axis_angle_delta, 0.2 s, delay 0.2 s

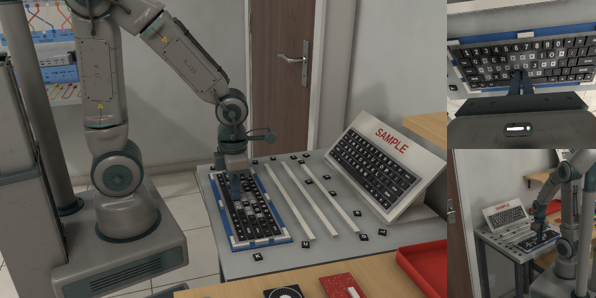R 307 -114 25, 0 0 -100, -26 -97 0, 5. Base. Camera -25 -799 518, 37 82 -44, 90 -43 -5

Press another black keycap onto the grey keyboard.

position: 3.2 -0.2 1.9; rotation: 0.03 0.04 1.00 1.0; gripper: 2.6
base: 0.0 0.0 0.0
